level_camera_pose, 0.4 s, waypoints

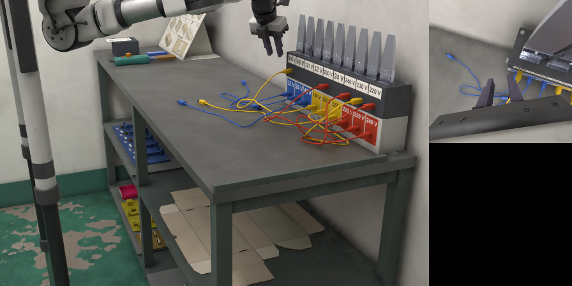R 188 316 1613, 27 90 34, 79 0 -62, 28. Base. Camera 489, 0 36 93, 100 1 0
R547579653527590534579500438028 B500500500

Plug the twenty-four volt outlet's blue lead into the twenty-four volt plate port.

R536585685510590541597500477028
